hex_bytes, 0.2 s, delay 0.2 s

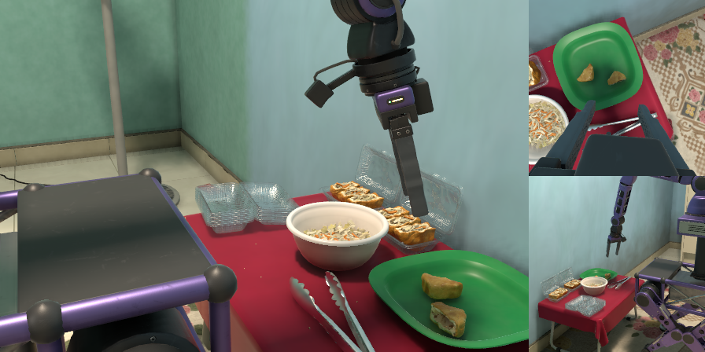R 180 244 615, 28 96 -5, -10 -2 -99, 61. Camera 434, 0 33 94, 100 1 0

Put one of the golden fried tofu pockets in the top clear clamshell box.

7A16A19AB7C68F29963C5
